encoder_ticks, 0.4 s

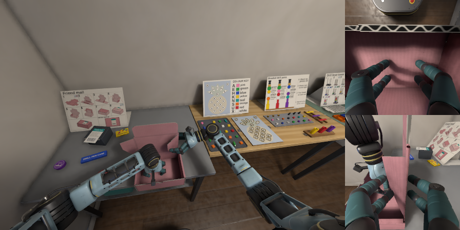R joints 21 22 -19 82 95 -78 10, 490 -65 924, 2 94 -34, 100 -2 0, 42, tips 19 -40 131, 19 18 131, -19 18 131, -19 -26 131. L joints 39 21 -69 96 36 -89 -26, 422 40 801, 14 0 -99, 1 100 0, 51, tips 19 34 132, 19 -34 131, -19 -34 131, -19 34 131. Torso joints 736. Base. Camera 133 -15 1445, 75 -11 -65, -15 -99 0
2289,2301,1835,2976,3130,1159,2166,42,19,-40,131,19,18,131,-19,18,131,-19,-26,131,2489,2285,1268,3143,2459,1031,1750,51,19,34,132,19,-34,131,-19,-34,131,-19,34,131,736,0,0,2048

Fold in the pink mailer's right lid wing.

2310,2287,1826,2951,3123,1163,2166,33,19,-39,132,19,9,131,-19,9,131,-19,-26,131,2477,2289,1259,3132,2443,1055,1753,48,20,34,133,19,-31,132,-19,-33,131,-19,34,131,735,0,0,2048
